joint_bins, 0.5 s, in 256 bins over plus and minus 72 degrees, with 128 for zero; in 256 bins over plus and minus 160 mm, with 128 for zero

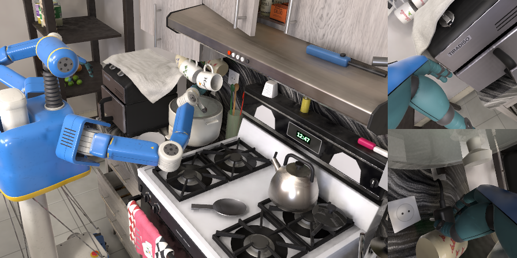R joints 61 56 -40 95 -144 20 98, 769 -152 257, 92 -2 38, 19 90 -40, 24, tips 33 39 122, 19 83 126, 3 74 128. L joints 87 141 -46 142 123 -73 31, 306 321 217, 0 0 -100, -100 0 0, 96, tips 15 12 123, 21 -106 124, 4 -106 125. Torso joints 557. Base. Camera -397 -1432 1000, 56 66 -51, 78 -62 4

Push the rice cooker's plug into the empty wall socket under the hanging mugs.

156 123 88 88 152 100 114 18 128 128 128 128 127 128 127 129 128 128 128 128 128 128 128 128 255 128 128 128 128 128 128 128 128 128 128 128 128 128
